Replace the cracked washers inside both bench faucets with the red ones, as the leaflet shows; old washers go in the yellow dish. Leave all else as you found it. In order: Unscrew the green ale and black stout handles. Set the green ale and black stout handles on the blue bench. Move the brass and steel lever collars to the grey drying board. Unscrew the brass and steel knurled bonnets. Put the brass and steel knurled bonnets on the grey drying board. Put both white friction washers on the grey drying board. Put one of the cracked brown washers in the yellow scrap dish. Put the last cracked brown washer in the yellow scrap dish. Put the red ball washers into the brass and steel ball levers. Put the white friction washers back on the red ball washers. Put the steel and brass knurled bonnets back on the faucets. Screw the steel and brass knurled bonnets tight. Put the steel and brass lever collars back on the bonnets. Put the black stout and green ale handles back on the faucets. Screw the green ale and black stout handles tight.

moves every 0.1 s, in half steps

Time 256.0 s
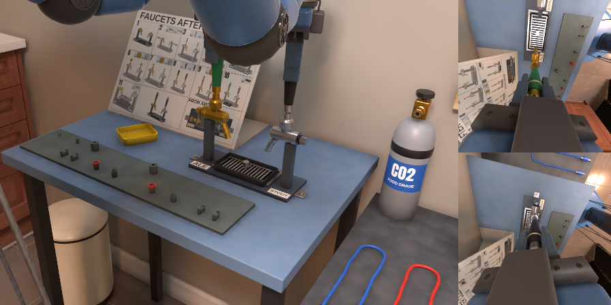C527 R531569458500600500492500400028e504529385 L495569481500600500449500414028e439529427

R500496498500384500500 L498496498500384500500
R500496500498382500500 L500496498500384500500
R500496498498382500500 L500496498500384500500
R498496498500384500500 L500496498500384500500
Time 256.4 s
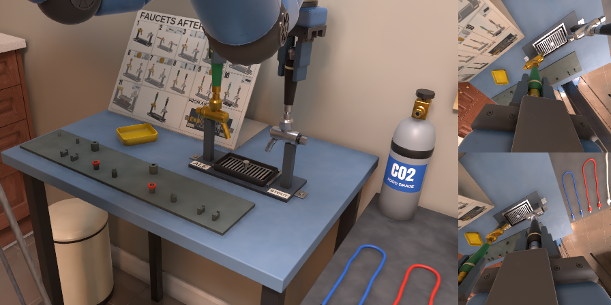C527 R531569458500600500573500432028e505529385 L495569481500600500535500406028e439529427

R498496498500384500500 L500496498500382498500
R498496498500384500500 L500496498500382498500
R500496498500384500500 L500496498500384498500
R500496498500384500500 L500496498500384500500
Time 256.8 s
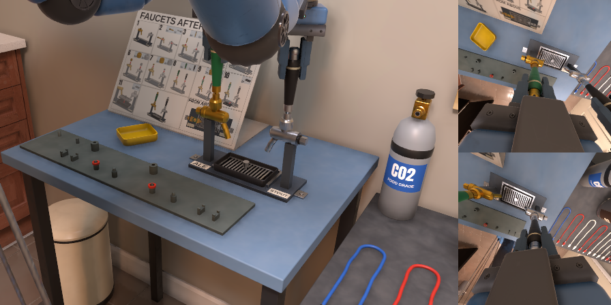C527 R531569458500600500599500513028e505529385 L495569481500600500595500468028e439529427

R500496498500382500500 L500496498500384500500
R500496498500382500500 L500496498500384498500
R500496498500384500500 L498494498500384498500
R500494498500384498500 L500494500500382500500
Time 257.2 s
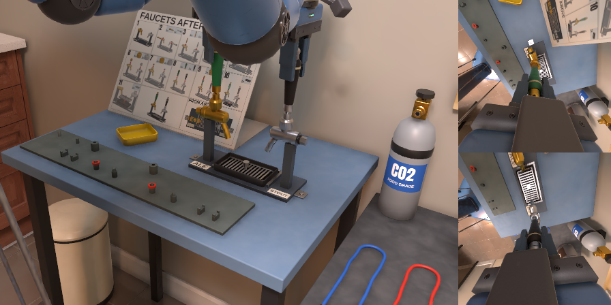C527 R531569458499600500551501586028e505529385 L495569481500600500584500554028e439529427

R498494498500384498500 L500494500500382500500
R498494498500384500500 L500494498502384500500
R498494498500382500500 L498494498502384500500
R498494498500382500500 L498494498502384498500
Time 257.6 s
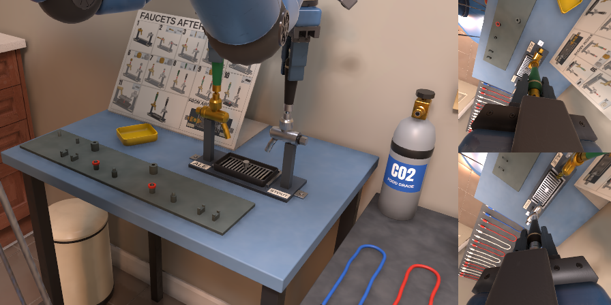C527 R531568458500600500465500594028e505529385 L495568482500600500511500599028e439528427

R498494498500384500500 L498496498502384500500
R500498498500392500500 L498500498500392500500
R500500500500434502500 L500500498500432500500
R500502500500478502500 L500500500500476500500
